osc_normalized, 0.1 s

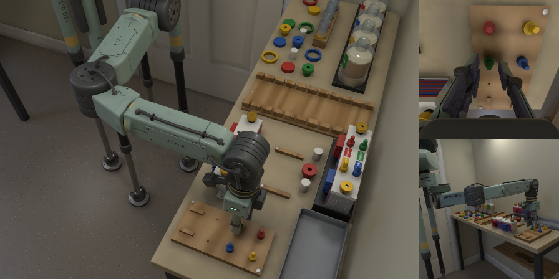R 774 -188 57, 0 0 -100, 44 -90 0, 30. Base. Camera 1058 -512 889, -48 40 -78, 65 76 -1

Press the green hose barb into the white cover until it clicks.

[0.001, -0.001, -0.039, 0.000, 0.000, 0.000, 0.50, 0.000, 0.000, 0.000]
